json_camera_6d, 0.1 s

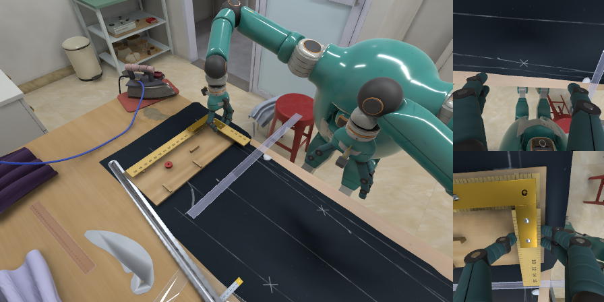R -24 -99 943, 4 69 72, 68 -55 49, 35, tips 0 -27 145, 12 25 146, -12 25 146. L 277 58 625, 0 66 75, -75 -50 44, 126, tips 0 75 145, 12 -74 147, -12 -74 147. Base. Camera 672, 0 -66 -75
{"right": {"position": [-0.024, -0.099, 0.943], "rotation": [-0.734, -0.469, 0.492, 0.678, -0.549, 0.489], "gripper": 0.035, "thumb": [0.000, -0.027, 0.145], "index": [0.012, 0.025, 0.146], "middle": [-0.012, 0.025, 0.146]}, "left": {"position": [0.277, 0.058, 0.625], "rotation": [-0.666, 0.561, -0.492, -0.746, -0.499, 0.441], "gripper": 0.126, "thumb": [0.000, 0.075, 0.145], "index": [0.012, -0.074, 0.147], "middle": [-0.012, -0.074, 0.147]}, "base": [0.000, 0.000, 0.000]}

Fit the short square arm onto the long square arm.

{"right": {"position": [-0.024, -0.096, 0.946], "rotation": [-0.734, -0.468, 0.492, 0.678, -0.548, 0.490], "gripper": 0.020, "thumb": [0.000, -0.012, 0.140], "index": [0.012, 0.014, 0.143], "middle": [-0.012, 0.014, 0.143]}, "left": {"position": [0.277, 0.058, 0.625], "rotation": [-0.666, 0.561, -0.492, -0.746, -0.499, 0.441], "gripper": 0.126, "thumb": [0.000, 0.075, 0.145], "index": [0.012, -0.074, 0.147], "middle": [-0.012, -0.074, 0.147]}, "base": [0.000, 0.000, 0.000]}
